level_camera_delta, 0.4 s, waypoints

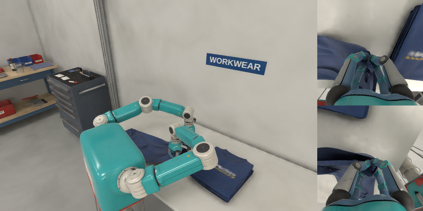R 68 863 915, -3 100 3, -98 -3 -19, 2, tips 0 -5 124, 7 0 123, 0 10 124, -13 0 123. L 180 865 1082, 6 100 2, 98 -6 19, 7, tips 0 5 123, 11 0 123, 0 -15 121, -6 0 123. Base. Camera 1014, -2 48 88, 100 4 0

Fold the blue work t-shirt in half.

R504450494498500497498t500524481i469500474m500463470r532500476 L506450498497500490493t500477483i467500474m500527482r530500474 B500500500
